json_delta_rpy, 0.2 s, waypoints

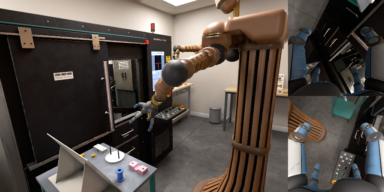R 586 -151 1340, -9 41 -91, 88 -39 -26, 195, tips 0 -110 179, 109 0 179, 0 109 179, -109 0 179. L 570 383 1057, 70 -11 -71, 16 99 0, 195, tips 0 110 179, 110 0 179, 0 -110 179, -110 0 179. Base. Camera -203 1255 1492, 63 -74 -22, -77 -64 -5

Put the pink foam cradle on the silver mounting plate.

{"right": {"position": {"x": -13.0, "y": 33.6, "z": -0.9}, "rotation": {"roll": 9.1, "pitch": 5.3, "yaw": -4.1}, "index": {"index_x": -0.1, "index_y": 0.0, "index_z": 0.0}, "middle": {"middle_x": 0.0, "middle_y": -0.1, "middle_z": 0.0}, "ring": {"ring_x": 0.1, "ring_y": -0.1, "ring_z": 0.0}}, "left": {"position": {"x": 0.1, "y": 0.1, "z": 0.0}, "index": {"index_x": 0.1, "index_y": 0.0, "index_z": 0.0}, "middle": {"middle_x": 0.0, "middle_y": -0.1, "middle_z": 0.0}, "ring": {"ring_x": -0.1, "ring_y": 0.0, "ring_z": 0.0}}}
